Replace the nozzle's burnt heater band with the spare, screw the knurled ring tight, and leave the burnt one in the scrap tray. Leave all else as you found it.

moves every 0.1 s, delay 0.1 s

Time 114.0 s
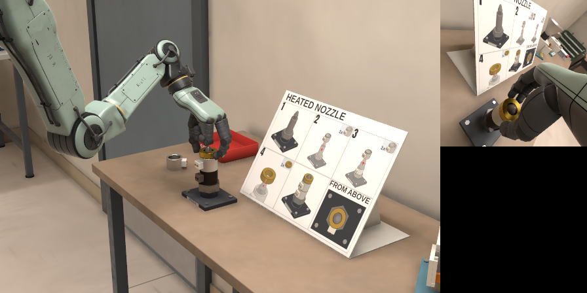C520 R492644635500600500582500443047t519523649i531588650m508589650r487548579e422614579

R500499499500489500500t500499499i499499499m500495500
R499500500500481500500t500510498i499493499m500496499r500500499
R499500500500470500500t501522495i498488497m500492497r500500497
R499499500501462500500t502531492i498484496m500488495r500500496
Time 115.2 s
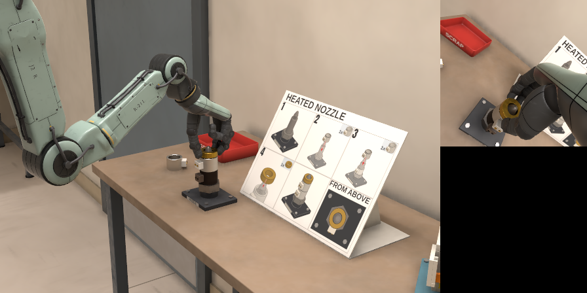C520 R492644635500600500578500563037t520528649i531583650m508584650r487549571e414620558

R500499500500466500500
R500499500501465500500t502527493i498485496r500502499
R500499500501465500500
R500499500500463500500t502526493i498486496m499488496r500502499
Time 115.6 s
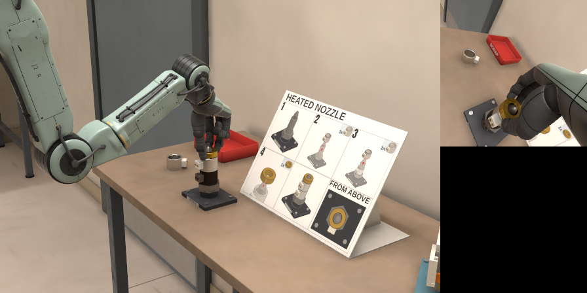C520 R492644635500600500536500593037t519528649i531583650m508584650r487550568e420619559

R500499500500461501500
R500499500500458501500t503525493
R500499501500456500500t503526493
R500499501500468500500
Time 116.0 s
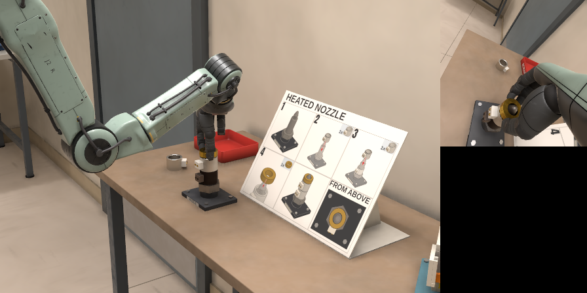C520 R492644635500600500476500597037t519527649i531583650m507584650r487552568e434614565

R499499500500487501500
R499499500
hold
R499499500500500500500t501524494i498487497m500490496
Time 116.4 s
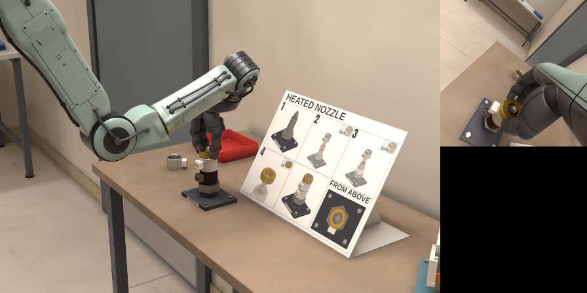C520 R492644635500600500449500586037t520527649i531583650m507584650r487552568e441611569

R499499500500500500500t501511498i499494499m500495499
R499499501500501500500t501500500i500501500m500500501
R499499501500502500500t500499500m500501500
R500500500500504500500i500501500
R500500500500510500500t500501500i500501500m500501499
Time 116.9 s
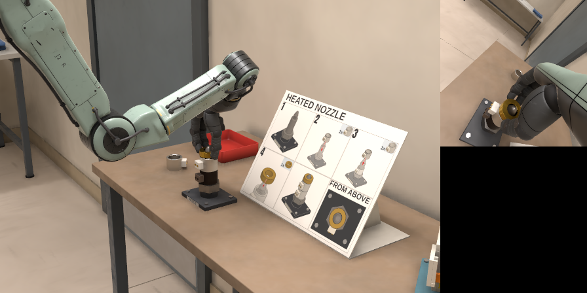C520 R492644635500600500451500587041t519524649i531584650m507585650r487552568e440611569

R500500500500516500500t500499500i500502500m500502500
R500500499500527500500t501496500i500507500m500505500r500499502
R499500499500538500500t501494499i500510499m500507500r500498506
R499501500500541500500t500496500i500507500r500499506
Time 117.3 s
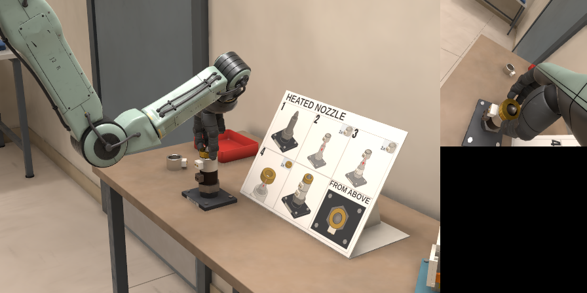C520 R492644635500600500475500597045t519523649i531588650m507588650r487552568e435614566

R499500500500540499500i500502500r500499507
R499500500500538499500i500499500m501501500r500499506
R500501500500536499500m501500500r500498505
R500501500500535499500
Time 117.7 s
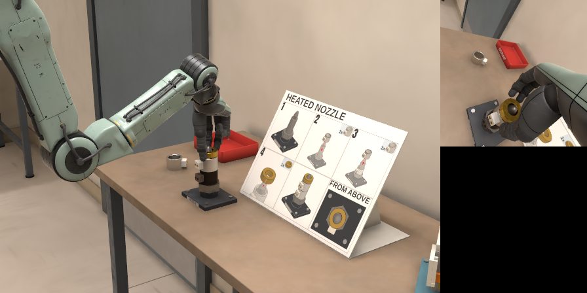C520 R492644635499600500536500593055t519519649i531594650m508593650r487550577e421619560

R500500500500534499500
R500500500500534499500
R500500501499534500500
R499500501499533500500
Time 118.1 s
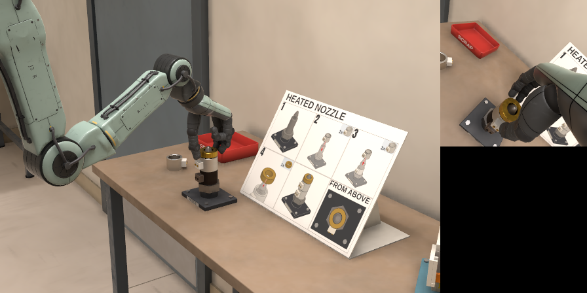C520 R492644635500600500574500567055t519519649i531593650m508593650r487548579e414620558

R500500500499534499500
R500500500499535499500
R500500501499536500500
R500500501499537500500
